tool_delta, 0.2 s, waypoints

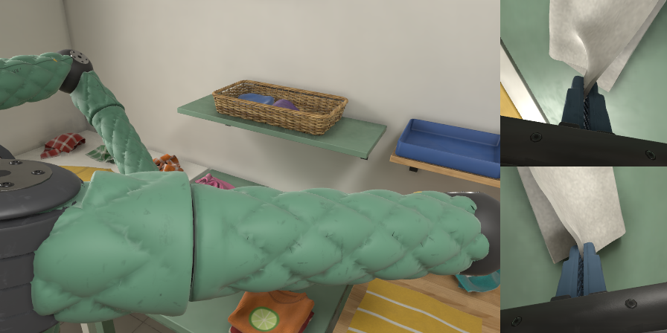R -23 705 863, -21 83 52, -2 -54 84, 3. L -239 708 842, -28 81 51, 14 56 -81, 3. Base. Camera 1558, 1 46 89, 100 -3 0

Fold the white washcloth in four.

R497486506495500500497 L501514504504501500497 B500500500
